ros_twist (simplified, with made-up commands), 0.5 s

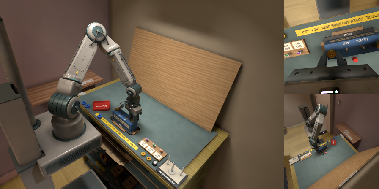R 417 -85 913, 1 1 -100, 8 100 1, 26. Base. Camera -179 -739 1700, 59 58 -56, 73 -68 7

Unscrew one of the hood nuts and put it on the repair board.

twist: {linear: {x: 0.000, y: 0.000, z: 0.000}, angular: {x: -0.02, y: -0.01, z: 1.47}}
gripper: {position: 0.000}
cmd_vel: {linear: {x: 0.000, y: 0.000}, angular: {z: 0.000}}
